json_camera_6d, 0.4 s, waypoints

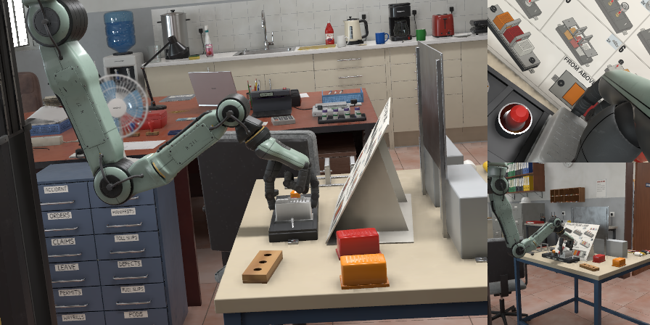R 117 93 1930, 8 98 18, 99 -6 -11, 53, tips 19 7 149, 19 104 150, 8 54 76, -13 51 67. Base. Camera 557, -9 -98 -20
{"arm": {"position": [0.117, 0.093, 1.930], "rotation": [0.094, -0.190, 0.977, 0.993, -0.057, -0.106], "gripper": 0.053, "thumb": [0.019, 0.007, 0.149], "index": [0.019, 0.104, 0.150], "middle": [0.008, 0.054, 0.076], "ring": [-0.013, 0.051, 0.067]}, "base": [0.000, 0.000, 0.000]}

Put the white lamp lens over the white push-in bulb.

{"arm": {"position": [0.116, 0.098, 1.928], "rotation": [0.092, -0.204, 0.975, 0.991, -0.072, -0.109], "gripper": 0.038, "thumb": [0.021, 0.028, 0.147], "index": [0.022, 0.085, 0.149], "middle": [0.008, 0.053, 0.077], "ring": [-0.013, 0.051, 0.067]}, "base": [0.000, 0.000, 0.000]}
